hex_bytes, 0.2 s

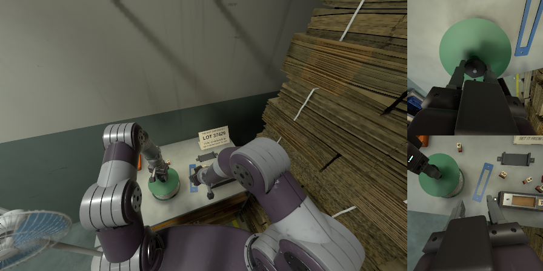R -39 653 366, -32 83 46, 82 0 57, 52. L -244 735 403, -1 100 -1, 98 0 -20, 44. Base. Camera 875, 0 70 72, 100 0 0

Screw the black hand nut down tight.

8017FA8008008008007177FE801802805802C71A3A800800800
